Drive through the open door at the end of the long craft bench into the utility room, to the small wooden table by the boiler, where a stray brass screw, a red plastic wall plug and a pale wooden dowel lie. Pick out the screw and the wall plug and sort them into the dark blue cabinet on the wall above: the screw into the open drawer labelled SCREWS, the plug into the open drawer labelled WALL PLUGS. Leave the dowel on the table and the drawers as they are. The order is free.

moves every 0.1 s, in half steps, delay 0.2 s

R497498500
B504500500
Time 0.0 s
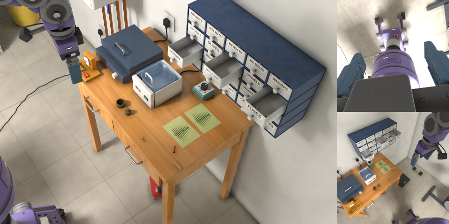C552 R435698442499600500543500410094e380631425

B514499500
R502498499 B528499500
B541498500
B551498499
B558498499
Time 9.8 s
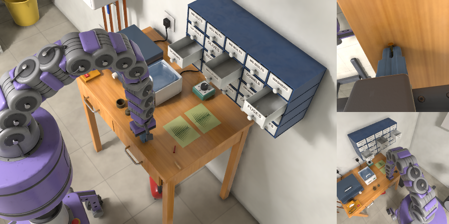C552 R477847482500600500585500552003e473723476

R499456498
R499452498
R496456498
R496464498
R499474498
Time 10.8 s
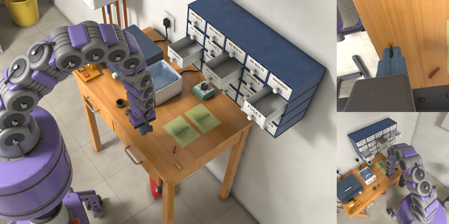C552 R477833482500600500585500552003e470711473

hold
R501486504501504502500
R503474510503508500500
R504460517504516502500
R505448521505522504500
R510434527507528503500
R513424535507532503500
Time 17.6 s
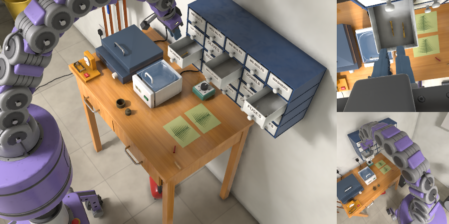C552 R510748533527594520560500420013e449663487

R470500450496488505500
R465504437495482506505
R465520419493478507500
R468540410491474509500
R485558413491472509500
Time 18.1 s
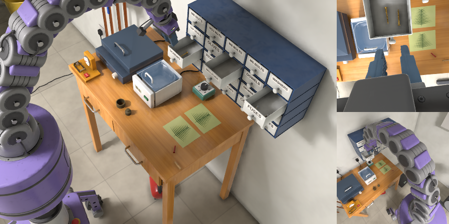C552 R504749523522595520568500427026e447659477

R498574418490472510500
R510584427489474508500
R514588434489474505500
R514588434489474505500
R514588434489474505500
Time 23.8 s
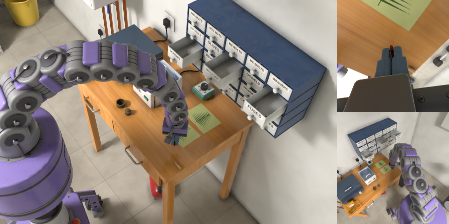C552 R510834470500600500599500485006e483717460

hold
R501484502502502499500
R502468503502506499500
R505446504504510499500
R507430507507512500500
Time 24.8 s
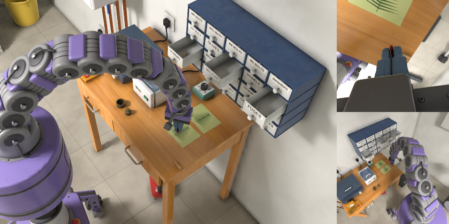C552 R514808473503600507595499468006e478696454

R514392510509520499500
R514392510509520496500
R514390510509520496500
R514390510508520497500
R517388510508520497500
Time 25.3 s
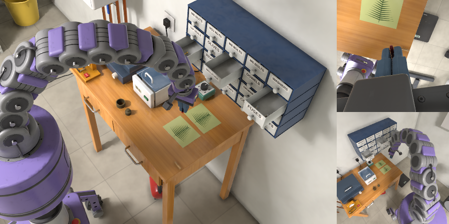C552 R518779475508599514587500451006e471677449

R514390510507520495500
R515392511508520494500
R520392515508520494500
R531396520508520494500
R548410532508522494500
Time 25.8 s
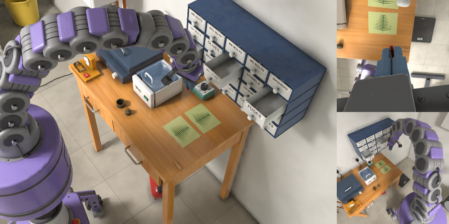C552 R523750478516597519576500435006e463662448

R561430545507522493500
R575454557505518494500
R580476561504514492500
R573512554503512493500
R558536544503510493500
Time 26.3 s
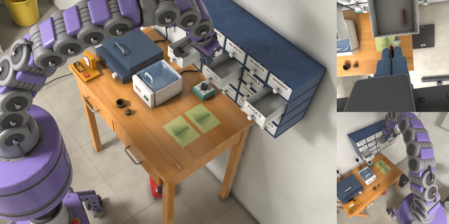C552 R541734490524595521564501423006e469665460

R537550528
R520554515502502496500
R506556505
R505552504
R504550502
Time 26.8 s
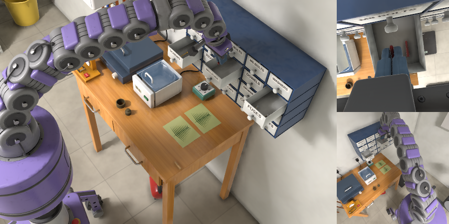C552 R550747498527594521560500420006e477677467

R503546500
R501534502
R500520500
R499506498
R499498498
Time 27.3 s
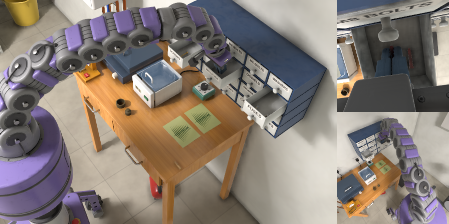C552 R551758499527594521560500420006e479682468

hold
hold
R499496498500500500510
R499496498500500500508
hold
hold
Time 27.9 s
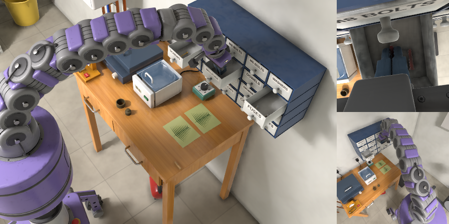C552 R551758499527594521560500420012e479682468

R496496498
R496484498
R495470496
R494454495
R493442493
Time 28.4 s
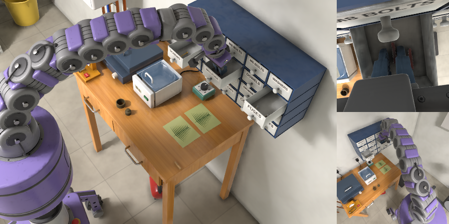C552 R551756499528594521560500420014e478681468

R490430493
R486424490500500500540
R477422482501500502540
R466424473501500502540
R453432462500500500532
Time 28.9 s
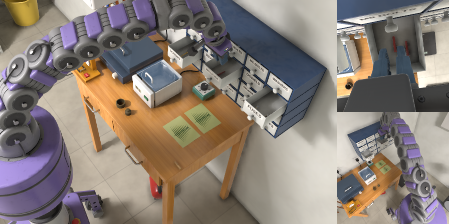C552 R549740497528594521560500420023e474671465

R442444456
R443456457
R451466461
R460472467
R466478473
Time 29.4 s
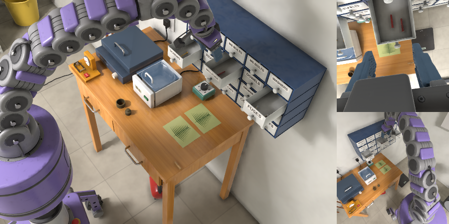C552 R536725487528594521560500420060e461655454

R474480481
R482488488
R491494494
hold
hold
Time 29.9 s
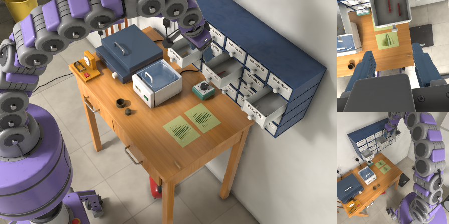C552 R529721482528594521560500420060e456651450

hold
hold
hold
hold
hold
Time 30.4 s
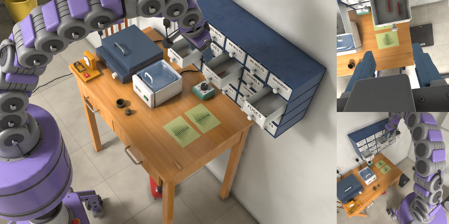C552 R529721482527594521560500420060e456651450

hold
hold
hold
hold
hold
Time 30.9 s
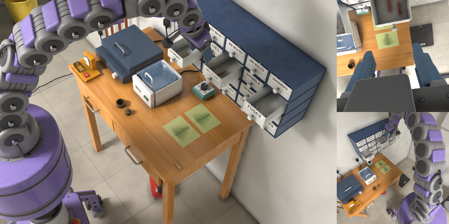C552 R529721482527594521560500420060e456651450

done
